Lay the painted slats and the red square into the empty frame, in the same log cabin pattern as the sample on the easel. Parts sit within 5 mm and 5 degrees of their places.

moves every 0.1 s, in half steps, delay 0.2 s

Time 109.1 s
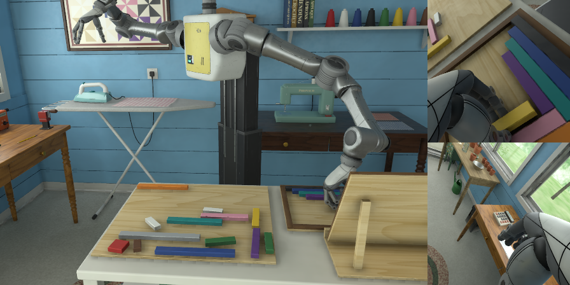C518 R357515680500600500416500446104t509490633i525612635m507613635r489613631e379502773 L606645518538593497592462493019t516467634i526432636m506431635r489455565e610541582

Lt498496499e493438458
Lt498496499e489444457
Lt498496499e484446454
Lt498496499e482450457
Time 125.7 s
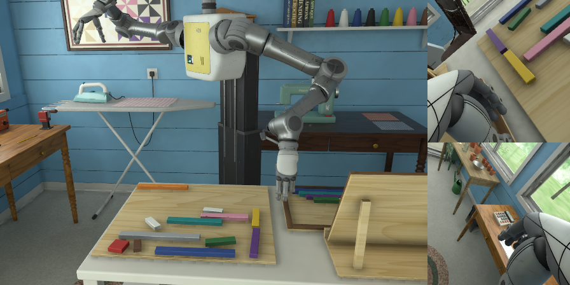C518 R357515680500600500416500446104t509490633i525612635m507613635r489613631e379502773 L550637525503598521515479597028t515472634i525427635m506427635r489456571e610555597

L391506487488502503500
L393506486488504503500
L395510488488504503500
L395512488488502503500
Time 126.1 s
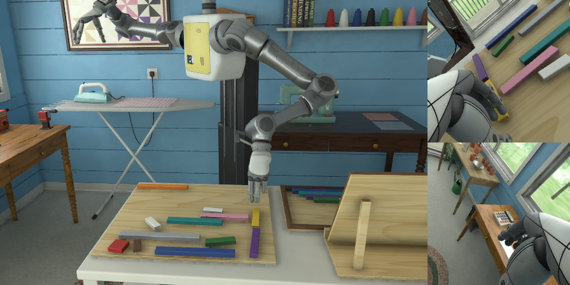C518 R357515680500600500416500446104t509490633i525612635m507613635r489613631e379502773 L527638521502599512517487598028t515472634i525427635m506427635r489456571e598569591

L399514488489502502500e430556471
L409514488489502502500e436546473
L434512492490502503500
L461508496
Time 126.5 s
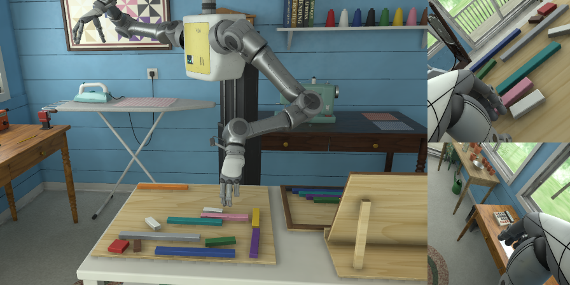C518 R357515680500600500416500446104t509490633i525612635m507613635r489613631e379502773 L505640518501600504519496598028t515472634i525427635m506427635r489456571e583582586

L483504500
L497502500499502502500
hold
L503502500
